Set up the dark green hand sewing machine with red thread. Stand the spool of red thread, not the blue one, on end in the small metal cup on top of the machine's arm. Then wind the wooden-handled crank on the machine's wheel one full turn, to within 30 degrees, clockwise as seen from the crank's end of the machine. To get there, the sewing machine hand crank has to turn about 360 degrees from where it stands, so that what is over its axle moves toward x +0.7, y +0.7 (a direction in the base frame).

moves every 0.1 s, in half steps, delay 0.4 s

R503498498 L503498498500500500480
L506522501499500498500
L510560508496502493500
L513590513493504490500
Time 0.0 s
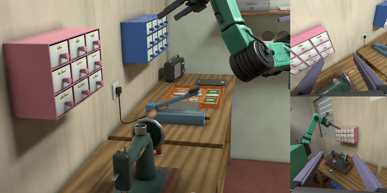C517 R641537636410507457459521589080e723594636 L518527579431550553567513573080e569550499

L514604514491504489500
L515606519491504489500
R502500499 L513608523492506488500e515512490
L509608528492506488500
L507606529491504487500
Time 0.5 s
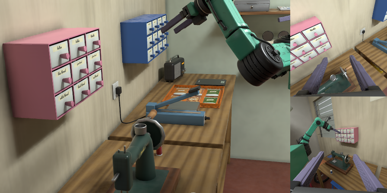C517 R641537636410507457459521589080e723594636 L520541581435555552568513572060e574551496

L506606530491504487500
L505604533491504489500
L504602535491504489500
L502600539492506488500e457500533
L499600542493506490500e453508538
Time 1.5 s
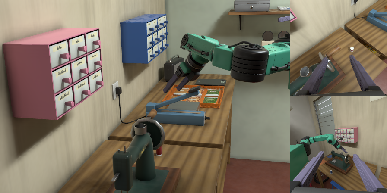C517 R641537636410507457459521589080e723594636 L522599599453575546576509564060e568551500

L491592552493504490500
L491590554493504490500
L490590557494504492500
L487588559494504492500
L485588560494504492500
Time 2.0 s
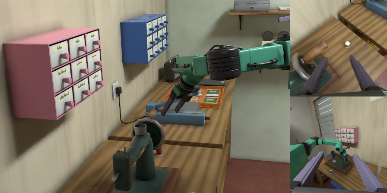C517 R641537636410507457459521589080e723594636 L520626613462583542579506561060e555555517

L485586560494504492500
L487580559496502493500
L486570555496502493500
L492548539
L498518516
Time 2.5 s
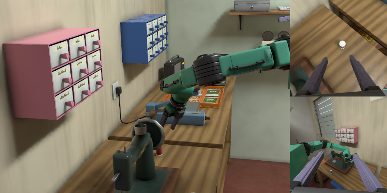C517 R641537636410507457459521589080e723594636 L517651628472588537582502557060e549565541

L499500503
hold
L502496499500500500500
L496508508503500501500
L488524518508500504500
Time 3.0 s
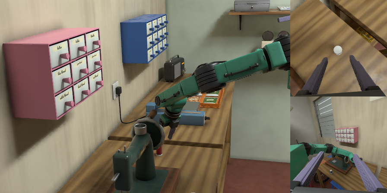C517 R641537637410507457459521589080e723594636 L514665638476591535583500556060e553576558

L486536522510500508500
L486538522510500508500
L487536521512500507500
L487534521513500508500
L491526511
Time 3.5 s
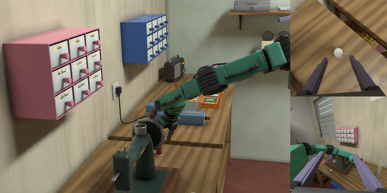C517 R641537636410507457459521589080e723594636 L513668641474589538583500556060e554578561

L497512502
hold
L502496499501500502460
L502496499501500502460
L501498497501500502460
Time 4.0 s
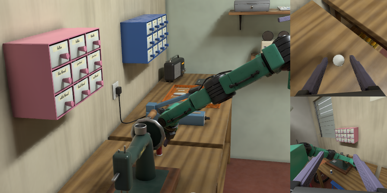C517 R641537636410507457459521589080e723594636 L509677645470584545583500556060e563588569

L502498499500500500460
L502498499500500500490
L503498498500500500490
L503498498500500500490
hold
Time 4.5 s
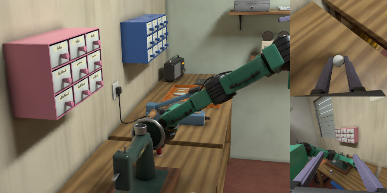C517 R641537636410507457459521589080e723594636 L509677646470584545583500556028e563589569

hold
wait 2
L507462496500498500500
L513428487500494500500
L518412466499490498500
L522408454499488498500
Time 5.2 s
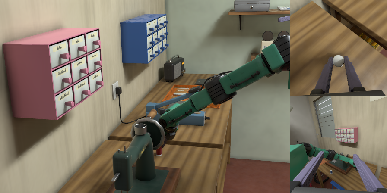C517 R641537636410507457459521589080e723594636 L509677646470584545583500556028e563589569

L523410441499484498500
L525414433499482498500
L523422427499482498500
L523428422499482498500
L522434418499482498500
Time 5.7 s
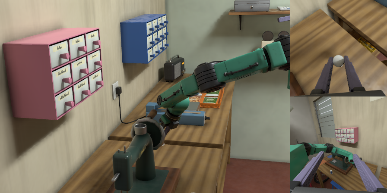C517 R641537636410507457459521589080e723594636 L512661641466583544579500561028e551573556

L519438413499482498500
L517444410499482498500
L515446408499480498500
L513448405500480500500
L509450402500480500500e548482420
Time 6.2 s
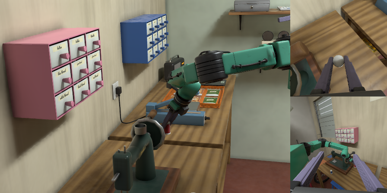C517 R641537636410507457459521589080e723594636 L518640621460583538568500573028e550560533

L504452401497480499500e554490423
L499454402497478499500
L490454403499476498500
L479454404500472500500
L458452415500470500500
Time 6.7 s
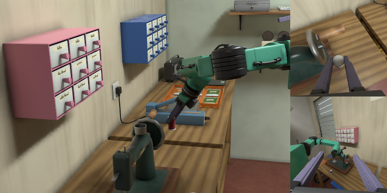C517 R641537636410507457459521589080e723594636 L521626596454583531555500584028e559553510

L441454433500468500500
L436462461500472500500
L442472488498480501500
L466484499498488501500
L490494499
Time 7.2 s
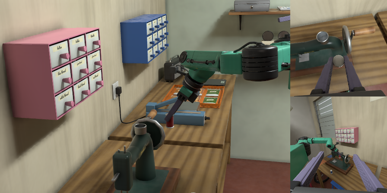C517 R641537636410507457459521589080e723594636 L516614571449584519534500594028e574550495

hold
hold
hold
hold
hold
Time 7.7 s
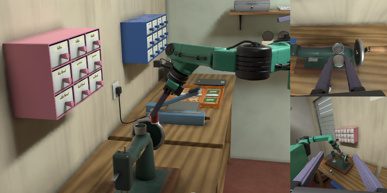C517 R640537637410507457459521589080e723594636 L503608567447584510518500598028e571550498

L502498499
hold
L503496498
hold
hold
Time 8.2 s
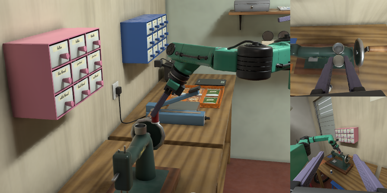C517 R641537636410507457459521589080e723594636 L504608567446584510518500598028e571550498

L479500504
L455500508
L445502511
L446502509
L465510504
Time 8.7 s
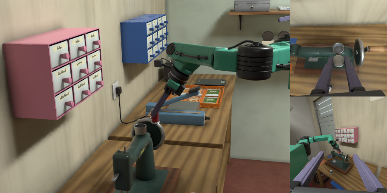C517 R641537636410507457459521589080e723594636 L504608567446584510518500598028e571550498

L484518501e491510508
L496522498
L501522497
L504526499
L504524499
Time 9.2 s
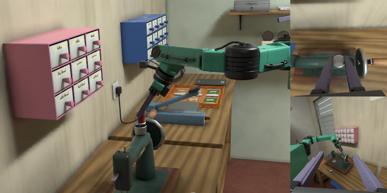C517 R640537636410507457459521589080e723594636 L491610569447584510518500598028e564551504

L502514499
L502502499
hold
hold
L502500499500500500524
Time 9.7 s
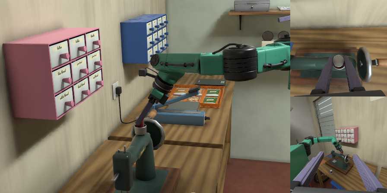C517 R641537636410507457459521589080e723594636 L490617569446584510518500598028e563552505

hold
hold
hold
L504494499
L517476496
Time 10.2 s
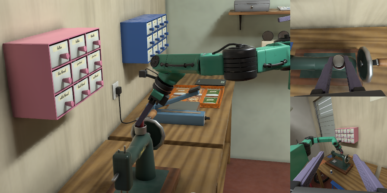C517 R641537636410507457459521589080e723594636 L490617569446584510518500598030e563552505

L529456493
L539446491
L547444491
L545458492501500497500
L539476493499500496500
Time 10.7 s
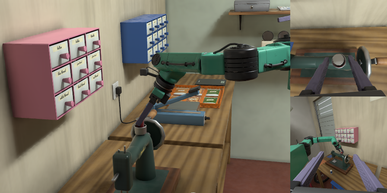C517 R641537636410507457459521589080e723594636 L492615569446584510519500598052e564552504

L524490496
hold
hold
hold
L503498498
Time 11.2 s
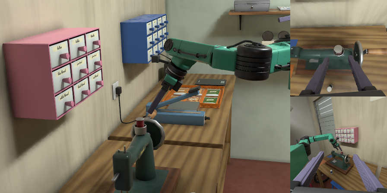C517 R641537636410507457459521589080e723594636 L503604567447584510519500598052e570550499

hold
L503496498
L505496497
hold
hold
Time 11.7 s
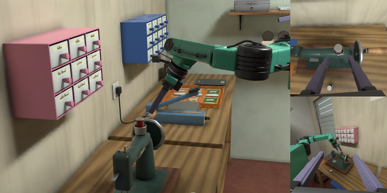C517 R641537636410507457459521589080e723594636 L503604567448585510519500598052e570550498

hold
L501498502498502501500
L499492506495506503500
L493484514487516506500
L489476527478528510500
L486470541470540516500e467488534
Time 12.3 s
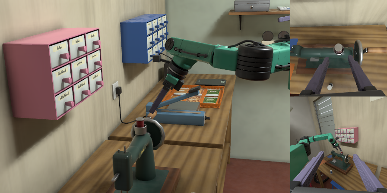C517 R641537636410507457459521589080e723594636 L503604566448585510519500598052e571550498

L487468557463548517500e463484542
L493470572461556517500e458494549
L501476584457562514500e457504558
L508484591457564514500e458512564
L518498592459564511500e461528564
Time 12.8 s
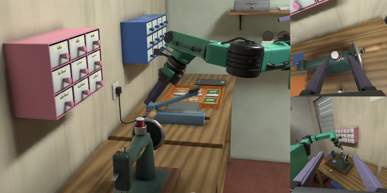C517 R641537636410507457459521589080e723594636 L500599574442581508541521589052e566549503

L523508585463562506500e468540560
Re498500501 L526518572465556502500e476552554
L527530554470550498500e486562548
L524544537472544494500e494568538
L519544518477536491500e502564528
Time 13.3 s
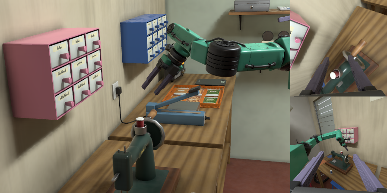C517 R641537636410507457459521589080e723594636 L501595595438578511573552544052e555551518

L515542504482530491500e507558517
L512542492484522491500e511554509
L508536487487514492500e510542508
L507524488493510493500e508526504
L504512492495506496500e505516504
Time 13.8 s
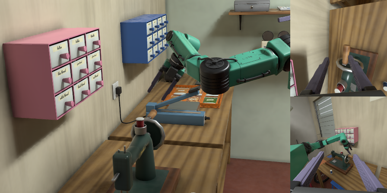C517 R641537636410507457459521589080e723594636 L508605609448584514584553490052e551566530

hold
hold
hold
hold
hold
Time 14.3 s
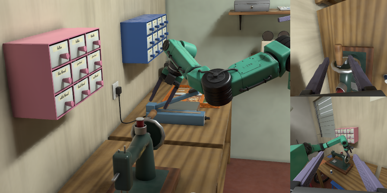C517 R641537636410507457459521589080e723594636 L509613607455588512585547476052e554576531

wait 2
L491518501500500500497
L482538505
L477546506500500500497
L477544506
L480544506501500502497
L483538504
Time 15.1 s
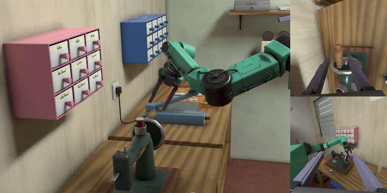C517 R641537636410507457459521589080e723594636 L508616607455589512585546476049e554576532

L491522501501502502497
hold
L503498498500500500497
hold
L502498499500500500497
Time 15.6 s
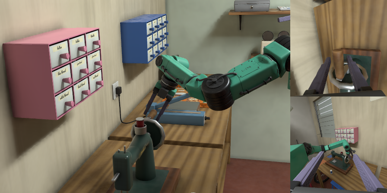C517 R641537636410507457459521589080e723594636 L502627609455588512585547476040e555581534

L502498499
L502498499500500500497
hold
L503498498500500500497
hold
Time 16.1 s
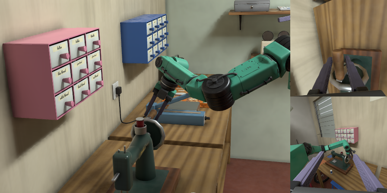C517 R641537636410507457459521589080e723594636 L501628609455588512585547476034e555581534

L502498499500500500497
hold
L502498499500500500497
hold
hold
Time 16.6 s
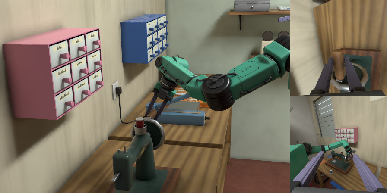C517 R641537636410507457459521589080e723594636 L502628609455588512585547476028e555581534

L493498500501500502500
L482498502502500503500
L470502506
L462508508502500506500
L457516512503500508500
L459526511503500508500
L465534509
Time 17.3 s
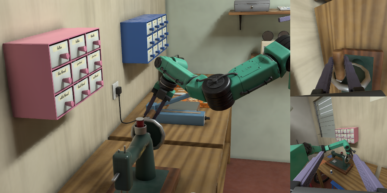C517 R641537636410507457459521589080e723594636 L500628610454588513585548476026e555581535

L468542507501500504500
L477548506501500504500
L483552504
L491554501
L499554498e512522511
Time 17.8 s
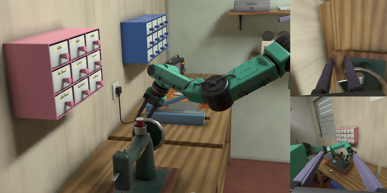C517 R641537636410507457459521589080e723594636 L491633612451586514583551477026e555583540

L508554497500500500500
L514554496
L522548493499500496500
L529544490498500494500
L535536488498498494500
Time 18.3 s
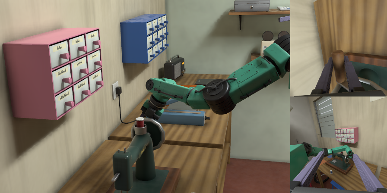C517 R642537636410507457459521589080e723594636 L487647613449585514582553477027e557588545

L542530487497500495500
L546520486497500495500
L550510486497500492500
L550498486497500492500
L550486486498500494500
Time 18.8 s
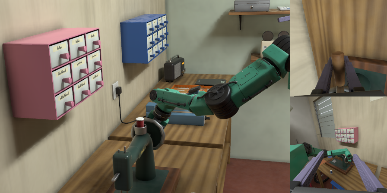C517 R641537636410507457459521589080e723594636 L494658611453587513584549477027e560591543

L549476487498500494500
L546466486498500494500
L538456489e498488479
L532450491499500498500
L523444494
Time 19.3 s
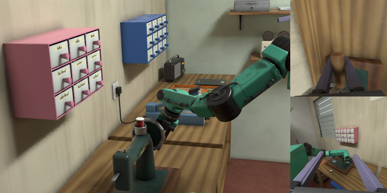C517 R640537636410507457459521589080e723594636 L505659608458590511587544476026e560591537

L514442496
L504440499
L497438502
L488440503502500503500
L480444506503500505500
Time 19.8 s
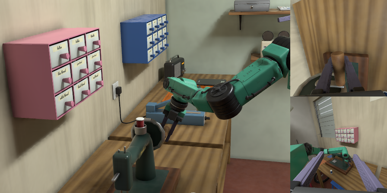C517 R641537636410507457459521589080e723594636 L513648606461591510588541476026e559587531

L471448507503500508500
L465454509503500508500
L463466510503500508500
L463476510503500508500
L467486508503500508500
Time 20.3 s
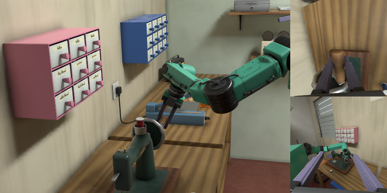C517 R641537636410507457459521589080e723594636 L511634606460591511588541475027e557582531

L473492506
hold
L494498502
hold
hold
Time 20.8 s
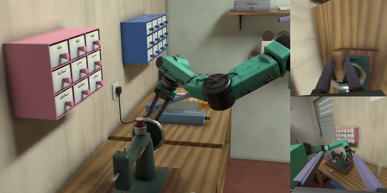C517 R641537636410507457459521589080e723594636 L502627609456589512586546476027e555580534

L500498500501500502524
hold
hold
hold
L505496497
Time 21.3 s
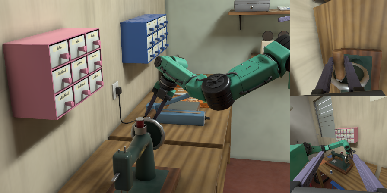C517 R641537636410507457459521589080e723594636 L501627609455589512585546476026e555581535

L517474493e499498496
L531450489
L548438485
L563436482
L581446477
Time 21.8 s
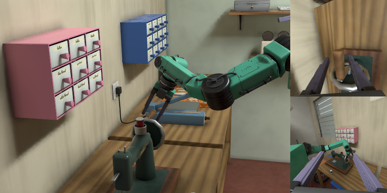C517 R641537636410507457459521589080e723594636 L501626609455588513585547476050e555580535

L590458473e502476470
L580468476e502482477
L562478481
L534490487
hold
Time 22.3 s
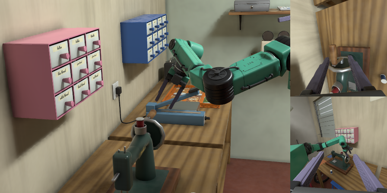C517 R641537636410507457459521589080e723594636 L517611605454588513585548476050e554574528

L502500496
hold
hold
hold
hold
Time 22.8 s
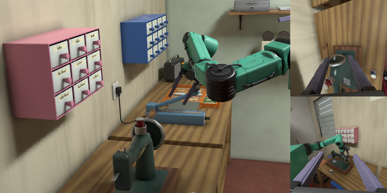C517 R641537636410507457459521589080e723594636 L527608602455588513585547476050e554570524

hold
hold
hold
hold
hold
hold
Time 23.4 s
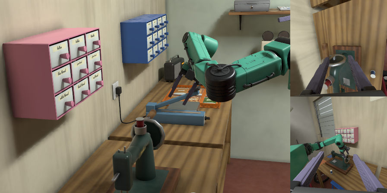C517 R641537636410507457459521589080e723594636 L527608602455588513585547476050e554570524

hold
hold
hold
hold
hold
